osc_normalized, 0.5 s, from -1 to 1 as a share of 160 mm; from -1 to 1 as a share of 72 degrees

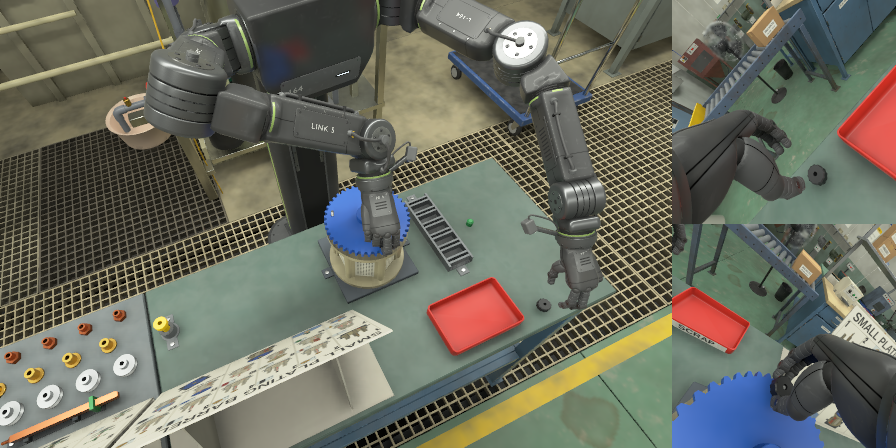R 504 -49 181, -1 1 -100, 96 -27 -1, 17, tips 8 23 104, 20 50 105, 5 55 105, -8 34 53, -17 33 48. L 720 226 82, 0 0 -100, -98 22 0, 37, tips 13 -14 104, 20 -64 105, 5 -64 105, -9 -34 56, -18 -33 50. Base. Camera 837 -281 824, -53 21 -82, 44 89 -6

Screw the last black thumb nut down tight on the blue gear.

[0.022, 0.000, 0.001, 0.003, -0.006, -0.372, 0.99, 0.013, 0.013, -0.011, 0.003, 0.003, 0.007, -0.002, -0.018, -0.013, 0.001, -0.001, -0.024, -0.002, 0.000, -0.016, 0.001, 0.003, -0.001, 0.000, 0.000, 0.000, 0.10, 0.000, 0.000, 0.000, 0.000, 0.000, 0.000, 0.000, 0.000, 0.000, 0.000, 0.000, 0.000, 0.000, 0.000, 0.000, 0.000, 0.000, 0.000]
